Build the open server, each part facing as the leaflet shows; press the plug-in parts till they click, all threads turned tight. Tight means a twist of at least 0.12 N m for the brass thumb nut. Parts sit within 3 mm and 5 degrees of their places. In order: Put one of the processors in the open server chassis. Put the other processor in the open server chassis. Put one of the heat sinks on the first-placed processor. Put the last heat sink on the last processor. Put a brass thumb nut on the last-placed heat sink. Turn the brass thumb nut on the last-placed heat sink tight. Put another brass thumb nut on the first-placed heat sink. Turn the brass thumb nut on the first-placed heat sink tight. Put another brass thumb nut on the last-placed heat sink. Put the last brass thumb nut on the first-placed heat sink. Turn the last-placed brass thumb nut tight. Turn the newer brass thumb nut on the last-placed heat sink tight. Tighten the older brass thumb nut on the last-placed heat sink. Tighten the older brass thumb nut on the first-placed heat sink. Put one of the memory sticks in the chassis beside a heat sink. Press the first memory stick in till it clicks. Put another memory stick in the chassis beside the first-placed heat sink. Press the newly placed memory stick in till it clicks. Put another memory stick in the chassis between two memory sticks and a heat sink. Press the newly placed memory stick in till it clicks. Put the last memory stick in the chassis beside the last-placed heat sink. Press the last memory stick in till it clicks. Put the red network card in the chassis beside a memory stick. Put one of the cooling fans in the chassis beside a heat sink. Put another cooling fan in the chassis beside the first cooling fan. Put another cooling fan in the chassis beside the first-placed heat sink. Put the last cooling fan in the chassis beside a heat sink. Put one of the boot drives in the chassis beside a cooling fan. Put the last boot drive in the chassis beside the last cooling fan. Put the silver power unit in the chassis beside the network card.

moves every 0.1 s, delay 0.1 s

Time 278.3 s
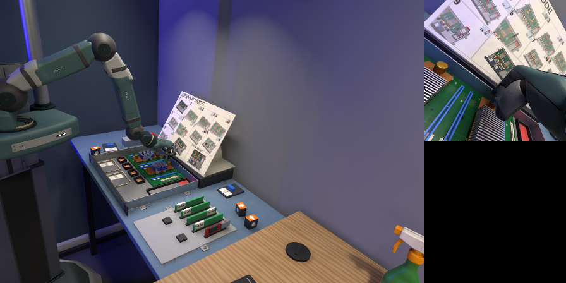C524 R464663554522597513584475548000t521544580i518545624m506544575e406536517

R504501490500502500500i500502501
R504501488500502500500i499502501
R504501488500502500500
R501501488500502500500i500496499
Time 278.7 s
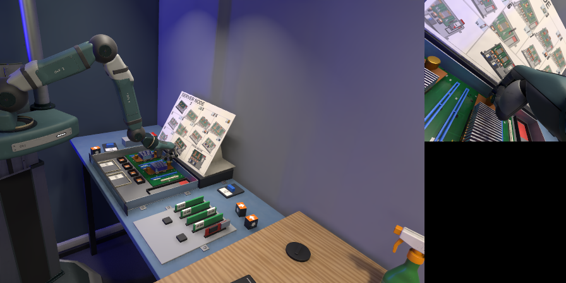C524 R466663551523597512585474546000t521544580i517552626m506544575e407536515

R498500490i501495498
R498496492500501500500i501495498
R497492495i500496499
R496488501i501495499
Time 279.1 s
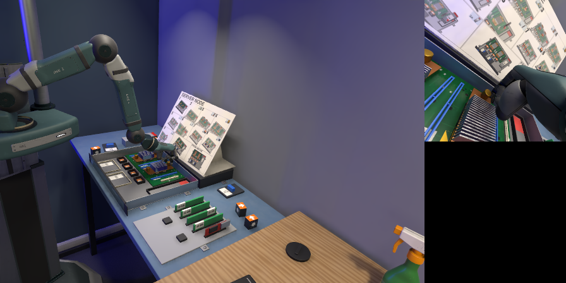C524 R466662547523597512586474544000t521544580i517548624m506544575e407535513

R495486508500498500500i501495498
R493492514500497500500i500498499
R492498516500496500500
R495501511i499504502
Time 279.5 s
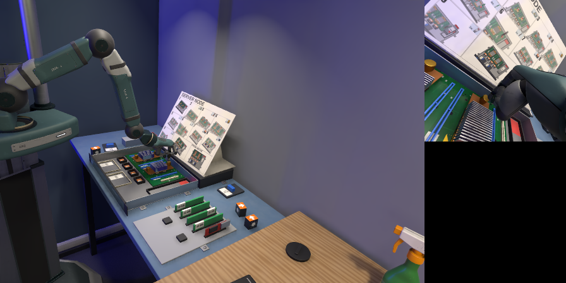C524 R463659553523597513584474547000t521544580i518544623m506544575e404532515

hold
Ri500502501
hold
R500501501
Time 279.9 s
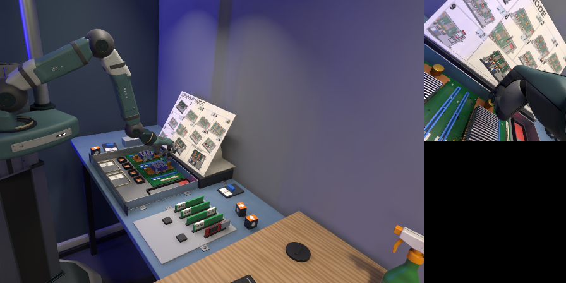C524 R463659554523597513584474548000t521544580i518548625m506544575e404532516

R500507504500499500500
R501512505
R503512501500500500500
R505508495500502500500
